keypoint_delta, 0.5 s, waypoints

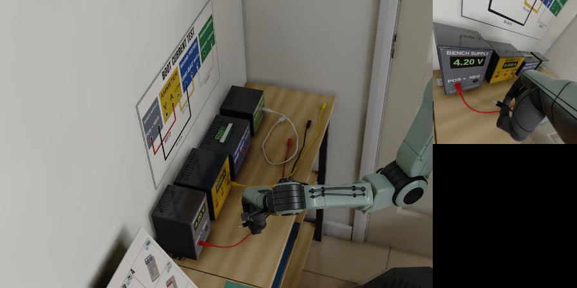R -16 1307 1022, -18 98 -5, -27 0 96, 0, tips 23 43 128, 25 66 131, 8 54 76, -14 52 68. Base. Camera 1389, -6 70 72, 100 8 0

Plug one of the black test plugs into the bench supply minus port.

R482506494487499511501499521t503522487i505478486m500500500r499499500 B500500500
